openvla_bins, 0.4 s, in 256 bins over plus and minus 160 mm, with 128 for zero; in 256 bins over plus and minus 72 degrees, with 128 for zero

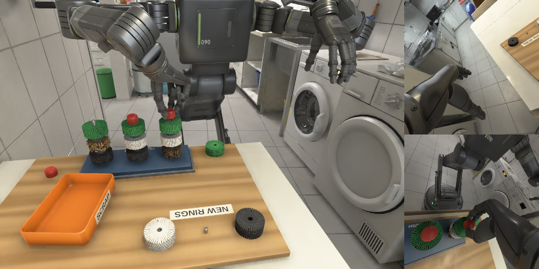R -86 -61 605, 0 87 50, 48 -44 76, 20, tips 14 29 124, 24 64 126, 5 64 125, -10 42 56, -22 42 51. L 315 -165 621, -1 87 50, -20 -49 85, 96, tips 15 12 123, 21 -106 124, 4 -106 125, -13 -107 122, -28 -104 102. Base. Camera 421, 1 -87 -49

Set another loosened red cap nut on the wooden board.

128 126 127 128 128 128 13 128 128 128 128 128 128 128 128 128 128 128 128 128 128 128 128 128 128 128 128 128 255 128 128 128 128 128 128 128 128 128 128 128 128 128 128 128 128 128 128
